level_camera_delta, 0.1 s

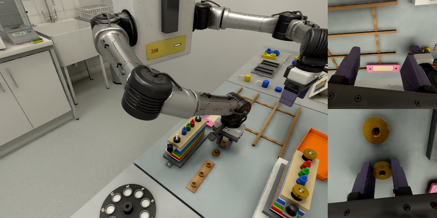R 235 543 489, -1 100 0, -77 0 64, 29. L 417 339 498, 0 100 0, -82 0 -58, 68. Base. Camera 1418, 0 62 79, 100 0 0

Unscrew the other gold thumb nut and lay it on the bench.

R500505500500500500515 L500500500 B500500500
